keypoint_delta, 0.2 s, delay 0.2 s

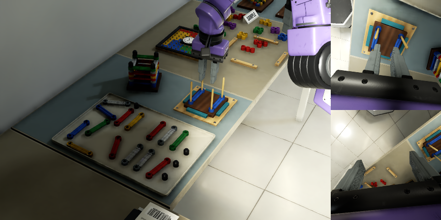R 389 580 1132, 0 100 0, -88 0 -48, 94. L 125 717 1071, -1 100 0, -91 -1 42, 24. Base. Camera 1622, 0 62 79, 100 0 0

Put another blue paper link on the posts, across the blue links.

R498500501501501499501501499 L371498491496501477503501521 B500500500
